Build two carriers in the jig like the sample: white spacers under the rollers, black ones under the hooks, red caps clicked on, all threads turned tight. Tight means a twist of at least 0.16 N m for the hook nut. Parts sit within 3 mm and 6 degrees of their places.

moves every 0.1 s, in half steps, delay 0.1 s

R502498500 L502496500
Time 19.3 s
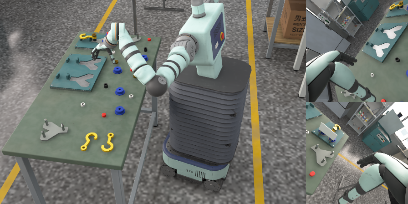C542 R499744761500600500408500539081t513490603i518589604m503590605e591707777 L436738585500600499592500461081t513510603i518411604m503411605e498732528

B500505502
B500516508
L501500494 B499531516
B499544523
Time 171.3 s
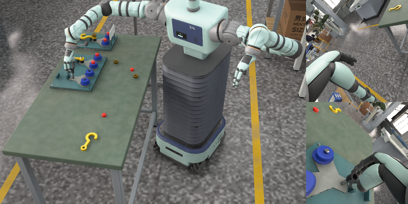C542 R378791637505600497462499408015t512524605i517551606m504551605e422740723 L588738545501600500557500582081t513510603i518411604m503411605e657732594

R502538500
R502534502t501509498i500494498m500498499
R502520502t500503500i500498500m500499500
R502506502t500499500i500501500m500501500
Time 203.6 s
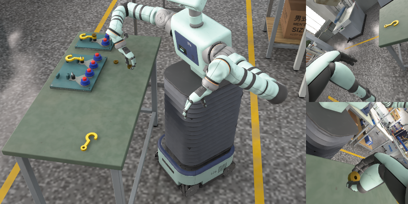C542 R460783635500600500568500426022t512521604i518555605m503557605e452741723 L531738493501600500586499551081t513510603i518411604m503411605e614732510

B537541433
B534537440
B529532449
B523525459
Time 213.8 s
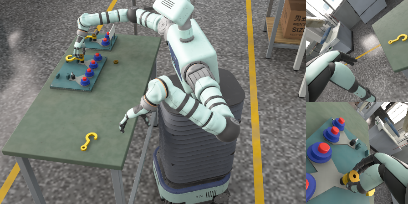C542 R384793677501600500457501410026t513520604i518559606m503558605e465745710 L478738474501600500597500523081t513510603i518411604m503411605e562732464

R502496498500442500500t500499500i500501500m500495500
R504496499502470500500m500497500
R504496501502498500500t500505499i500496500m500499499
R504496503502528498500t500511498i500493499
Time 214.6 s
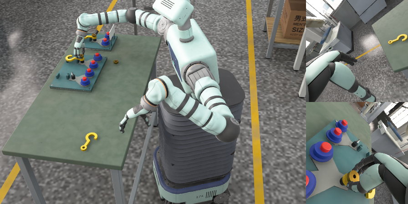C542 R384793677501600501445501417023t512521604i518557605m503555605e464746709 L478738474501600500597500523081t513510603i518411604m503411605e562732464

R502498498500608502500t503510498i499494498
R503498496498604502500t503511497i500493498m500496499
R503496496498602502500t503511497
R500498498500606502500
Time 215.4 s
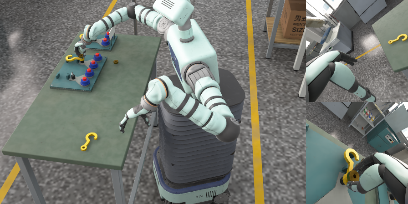C542 R384793677501600499421501561022t512521604i517557605m503555605e464738710 L478738474501600500597500523081t513510603i518411604m503411605e562732464

R500496500502568500500t500499500i501500500m500501500
R500496500502538500500i501502500m500502500
Rt501499500i500502500m500502500
R502496500t501499500i500503500m500502500
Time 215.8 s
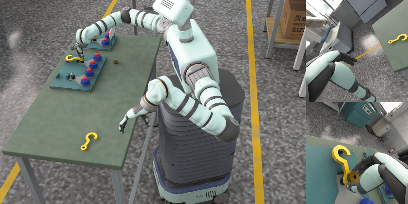C542 R384793677500600499452501588026t511519604i518558605m503556605e456741701 L478738474501600500597500523081t513510603i518411604m503411605e562732464

Rt501498500m500503500
hold
R502498500500498500500m500503500
R502498500500478500500i500501500m500503500
R502496500500454502500
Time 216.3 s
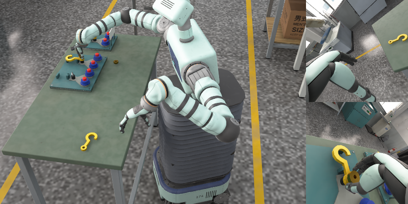C542 R384793676500600500450500586031t512517604i518560605m503560605e456741701 L478738474501600500597499523081t513510603i518411604m503411605e562732464

R504496503500426502500
R504498503500402500500
R504498503500390500500
R504496501498388500500
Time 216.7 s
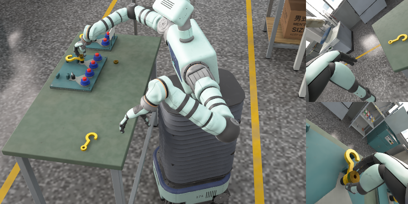C542 R384793676501600500409500542032t512517604i518561605m503562605e464739710 L478738474501600500597500523081t513510603i518411604m503411605e562732464

R502496500498390500500
R502496502498396500500
R499496504498398502500
R500496502498394502500t500501500m501499500
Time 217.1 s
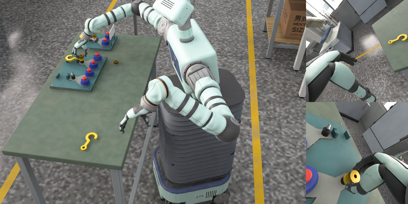C542 R385793677501600501408502462032t512517604i518561605m503562605e471737716 L478738474501600500597500523081t513510603i518411604m503411605e562732464

R500496502498392500500t500505500i499495500m501495500
R502498500498390500500
R502496498498402502500t500505500i500498500m500495500
R502496498500424502500t500499500i500502500m500495500
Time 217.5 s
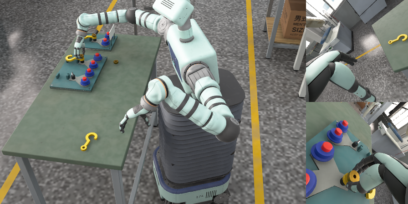C542 R384793677501600500464500407026t513520604i517558605m504558605e464746709 L478738474501600500597500523081t513510603i518411604m503411605e562732464

R502496498502454500500m500494500
R504496499502482500500t500504499i500497499m500499499
R504496501502510500500t501510498i500493499m500500499
R504496503502538500500e526492532
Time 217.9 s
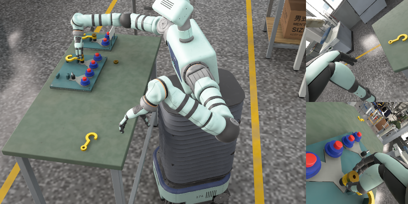C542 R384793677500600500490500400024t513520604i518558605m504555605e456748700 L478738474501600500597499523081t513510603i518411604m503411605e562732464

R504496503500568498500t501506499i500497500
R504498501500594500500t501507499i500496499m500498499
R502498498500606502500t502508499i499494499
R502496498500608502500t502509498m500497499
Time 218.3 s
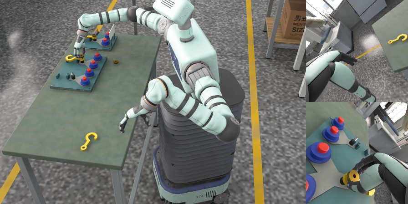C542 R384793677501600501438501421023t512521604i518557605m504556605e466744711 L478738474501600500597500523081t513510603i518411604m503411605e562732464

R502496498498606502500t503511497i499493498
R503498496498604502500i500492498m500497499
R500498498500604500500t503511497
R500498498500608500500
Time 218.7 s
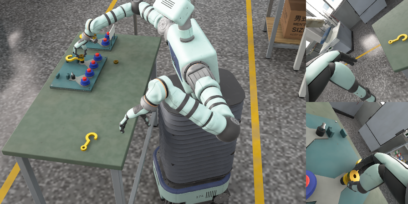C542 R385793677501600500401501490022t511522604i518557605m503556605e471735716 L478738474501600500597500523081t513510603i518411604m503411605e562732464

R498496498500612502500
R498496498502614502500
R498496500502604500500t502507499i499495499m500498500
R498496500502582500500t500501500i500499500m500499500
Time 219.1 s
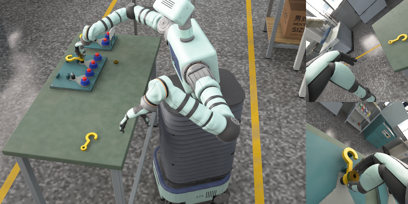C542 R384793677501600499426501567022t511522604i518557605m503555605e463739709 L478738474501600500597500523081t513510603i518411604m503411605e562732464

R500496500504546501500t500499500i500501500m500501500
R502496500502496500500i500502500m500502500
R502498500500452500500t501499500i500503500m500503500e522490527
R502496500500416500500t501498500i500503500m500503500
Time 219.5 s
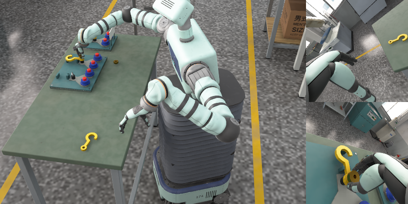C542 R384793677500600499438501579026t511520604i518559605m503557605e458740703 L478738474501600500597499523081t513510603i518411604m503411605e562732464

R504496501500396500500t501497500m500503500
R504496501500388502500t500498500
R502496502498388502500t501499500i500501500m500502500
R502496502498392500500
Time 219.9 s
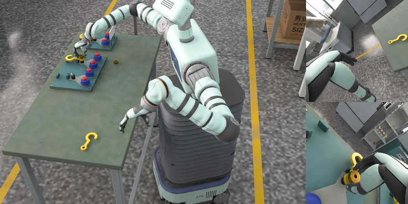C542 R385793676501600500401501513031t511518604i518561605m503561605e468736713 L478738474501600500597500523081t513510603i518411604m503411605e562732464

R500496502498396502500
R500496502498398502500
R499496504500398502500t501502500i500497500m500497500
R500496502500394500500t501505500i500495500m500495500
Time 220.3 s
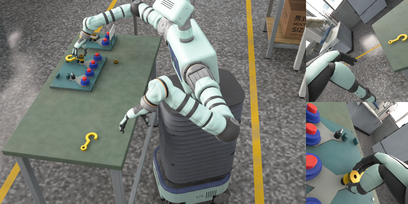C542 R385793677501600501421501439031t512518604i518562605m503562605e471738715 L478738474501600500597500523081t513510603i518411604m503411605e562732464

R502496500498392500500i500495500m500495500
R502496498498410502500t500504500i500499500m500495500
R502496498500434502500t500499500m500494500
R504496499502462500500t499502499i499497499m500499499
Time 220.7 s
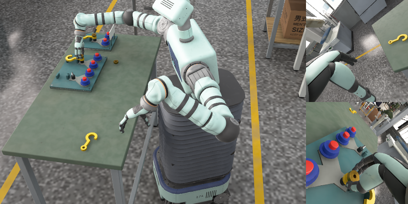C542 R384793677500600499481499402025t514520605i518559606m503556606e460747705 L478738474501600500597500523081t513510603i518411604m503411605e562732464

R504496499502490498500t500508499i499493499m500499499
R504496501502520498500t500510498
R502496500502546500500i500495499
R502498502500576500500t502510498i500494498m501497499e555478558
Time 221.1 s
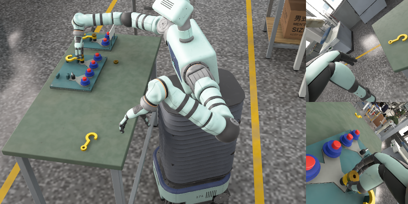C542 R384793677501600500480501402023t512521604i518557606m503556605e457747702 L478738474501600500597500523081t513510603i518411604m503411605e562732464

R502498502500600500500t502509498
R502496500500606502500t502510498i500493498
R502498498500602502500t503512497i499492498m500497499
R503498496498600502500t503513497i499491498m500496499
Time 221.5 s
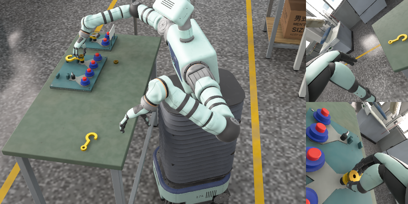C542 R384793677501600501420501440022t512521604i518557605m504555605e469739714 L478738474501600500597500523081t513510603i518411604m503411605e562732464

R503498496498602502500
R502498498500604500500
R500498498500610500500
R500496500502614502500
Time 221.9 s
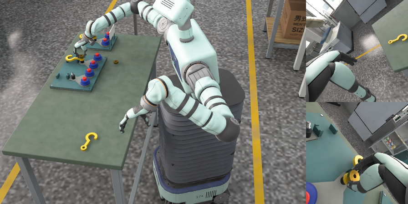C542 R385793677501600499401502514022t512522604i518557605m503556605e470734715 L478738474501600500597500523081t513510603i518411604m503411605e562732464

R498496500502614500500
R498496500502600500500t502506499i500495499m500498499
R500496500504576501500t499500500i500501500m500501500
R500496500504550501500t500499500
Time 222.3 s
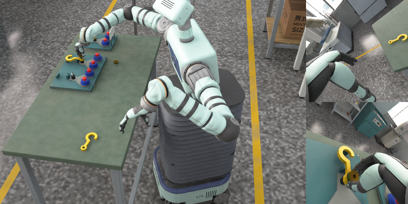C542 R384793677500600499439501579023t512521605i518557605m503555605e459738705 L478738474501600500597500523081t513510603i518411604m503411605e562732464

R500496500502522500500t500499500i500502500m500502500
Rt501499500i500502500m500502500
Rt501498500i500503500m500503500
Rt501497500i500503500m500503500
hold
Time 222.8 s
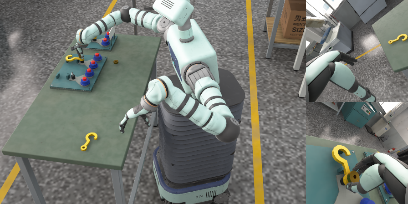C542 R384793677500600500452500588029t511518605i518560605m503559605e455739701 L478738474501600500597500523081t513510603i518411604m503411605e562732464

Rt501499500m500502500
R502498500500486500500
R502498500500462500500
R504498503498434500500
R504496503498408500500
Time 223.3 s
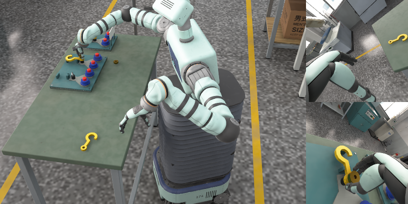C542 R384793676500600500441500581032t512517605i518562605m503561605e457739703 L478738474501600500597499523081t513510603i518411604m503411605e562732464

R504496501500392500500
R504496501500388500500
R502496502498390502500
R500496502498396502500
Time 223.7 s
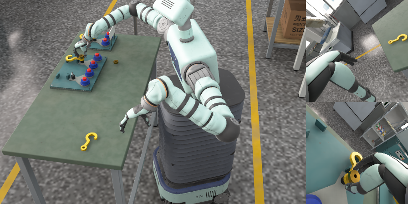C542 R385793676501600501401501517032t512517605i518562605m503562605e468736714 L478738474501600500597500523081t513510603i518411604m503411605e562732464

R500496502498400502500
R500496502498402500500
R500496502498400500500t500504500i500496500m500496500
R502496502498394502500t500506500i500494500m500495500
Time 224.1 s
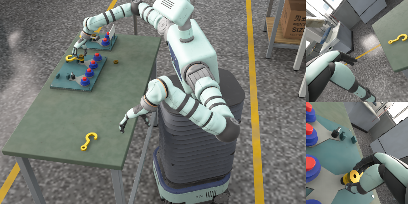C542 R384793677501600501418501443033t512517605i518562605m503562605e470738715 L478738474501600500597500523081t513510603i518411604m503411605e562732464

R502498500498394502500t500506500m500495500
R502498498500412500500t500503500i500499500m500495500
R503496496502438500500t500500499m500495500
R504496499502468500500t500503499i500497499m500499499
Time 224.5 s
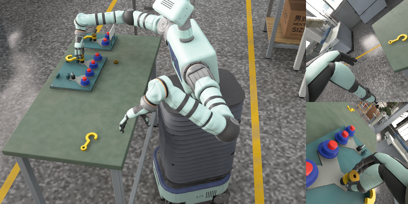C542 R384793677500600499478500402025t513520605i518558606m503556606e459747704 L478738474501600500597500523081t513510603i518411604m503411605e562732464

R504496501502496500500t501508498i499494499m500499499
R504496501500526500500t501513497i499492498m500498498e517492523
R504496501500552500500
R502496500502582500500t502510498
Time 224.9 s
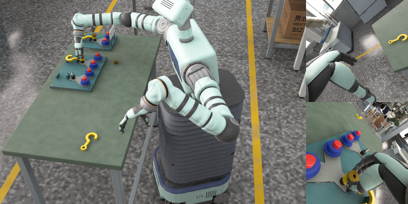C542 R384793677500600500484500401022t512521604i518557605m503555605e458746703 L478738474501600500597500523081t513510603i518411604m503411605e562732464

R502496500500602500500t502511497
R502496500500606502500t503513497i500492498m500497499
R502496498500604502500
R503496496498600502500
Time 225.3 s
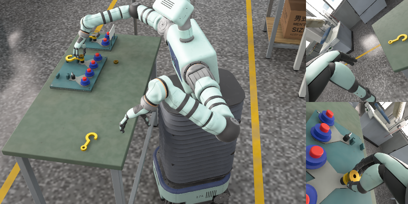C542 R384793677501600501424502435022t512522604i518557605m503555605e469738714 L478738474501600500597500523081t513510603i518411604m503411605e562732464

R503496496498598502500
R502496498500602502500
R500496498500608502500
R498496498500612502500
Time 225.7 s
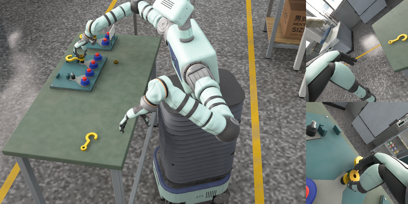C542 R385793677501600500400501506021t512522604i518557605m503555605e470733714 L478738474501600500597499523081t513510603i518411604m503411605e562732464

R498496500502614500500t503512497
R498496500502598500500t501506499i500496499m500498500
R500496498502574500500t499500500i500501500m500501500e453506449
R500496500502532500500t500499500
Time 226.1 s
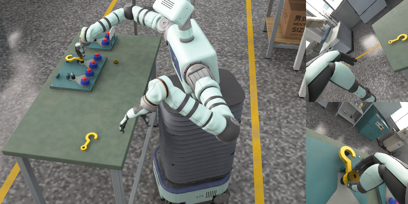C542 R384793677500600499435501576022t511522604i518557605m503555605e459738705 L478738474501600500597500523081t513510603i518411604m503411605e562732464

R502496500502482500500t501499500i500502500m500502500
R504496501500438500500t502498500i500502500m500502500
R502496500500408500500t501497500i500504500m500503500
R502498500500392500500m500503500
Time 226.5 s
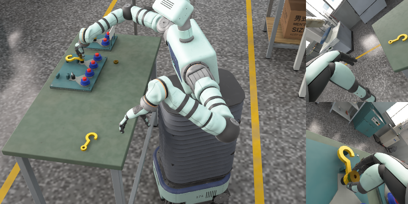C542 R384793676501600500430501571026t511520604i518559605m503558605e460737706 L478738474501600500597499523081t513510603i518411604m503411605e562732464

R504498501498388500500i500501500
R504496503498390502500t501499500
R502496502498396502500m501501500
R500494502498400502500
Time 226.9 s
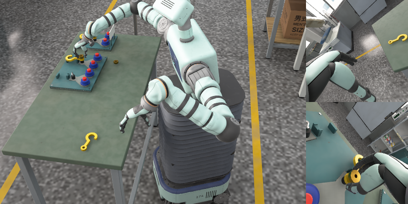C542 R385794676501600501400501497031t512517604i518562605m503561605e470734715 L478738474501600500597500523081t513510603i518411604m503411605e562732464

R500496502498402502500
R500496502498400502500t500504500i499496500m500497500
R500496502500392500500t500505500i499495500m500495500
R502498500500394500500t500505500i500495500
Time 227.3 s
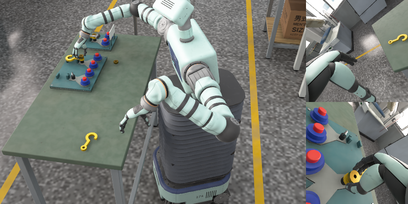C542 R384793677501600501430501429030t512518604i518561605m504561605e469739714 L478738474501600500597500523081t513510603i518411604m503411605e562732464

R502498498498412502500t500502500i500499500m500495500
R502496498500438502500t500499500m500495500
R504496499502468500500t500504499i500496499m500500499
R504496499502496498500t501510498i500493498m500500499
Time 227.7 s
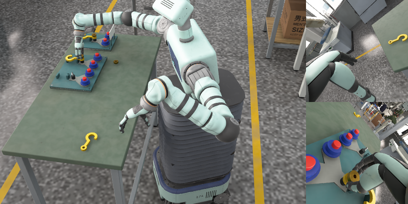C542 R384793677500600499488499401025t513520605i518558606m503556606e457746702 L478738474501600500597499523081t513510603i518411604m503411605e562732464

R504496501502526498500
R502496500500552500500m500498500e538486544
R502496500500582500500
R502496500500602500500t502510498i499494499
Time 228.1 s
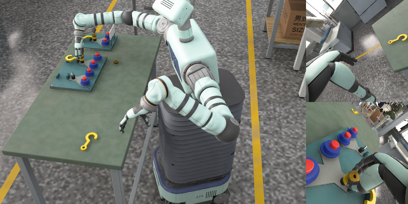C542 R384793677500600500472500404023t512521604i518557605m503556605e460745706 L478738474501600500597500523081t513510603i518411604m503411605e562732464

R502496500500606502500t502511497i499493498m500497499
R502496498500604502500t503512497i499492498
R503496496500600502500
R503496496500598502500
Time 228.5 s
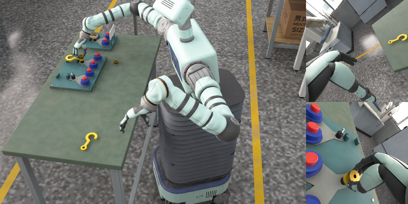C542 R384793677501600501413501451022t512522604i518557605m503556605e470735715 L478738474501600500597500523081t513510603i518411604m503411605e562732464

R500496498500602500500
R500496500500608502500
R500496500500612502500
R500496500502614500500
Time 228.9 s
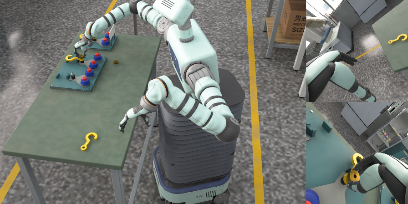C542 R385794677501600499404501526022t512522604i518557605m503556605e467734713 L478738474501600500597500523081t513510603i518411604m503411605e562732464

R500496500504598501500t501505499i500496499m500499499
R500496500504574501500t499500500i500501500m500501500
R500494500502546500500t500499500
R500494500502520500500t501499500i500502500m500502500
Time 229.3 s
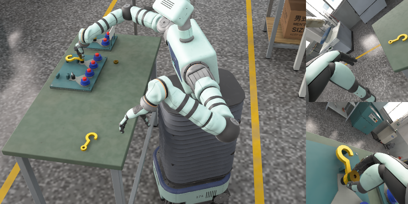C542 R384794677500600499445501584024t511521604i518557605m503556605e457738703 L478738474501600500597499523081t513510603i518411604m503411605e562732464

R502496502t501498500i500502500m500502500
Rt501497500i500503500m500503500
Rm500503500
hold
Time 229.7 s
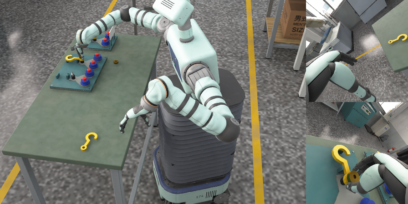C542 R384793677500600500453500588029t512518604i518560605m503559605e455738701 L478738474501600500597500523081t513510603i518411604m503411605e562732464

R502498500500484500500m500502500
R502498500500462500500
R502496500498434500500t501500500e533488537
R504496501498408500500
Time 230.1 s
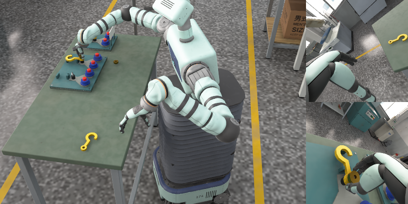C542 R384794677500600500441500581032t512517604i518561605m503562605e457738703 L478738474501600500597499523081t513510603i518411604m503411605e562732464

R504496501498392500500
R504498503498388500500
R502498502498390502500
R502496502498396502500
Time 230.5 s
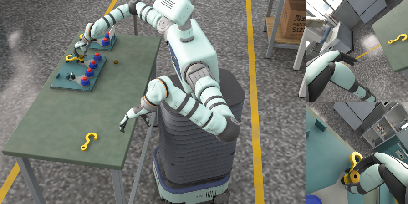C542 R385794676502600500401502517032t513517604i518561605m503562605e468734713 L478738474501600500597500523081t513510603i518411604m503411605e562732464

R500494502498402502500
R500496502498402502500e489540492
R502498502500398502500t500504500i500497500m501497500
R502498502500392502500t500505500i500495500m501495500
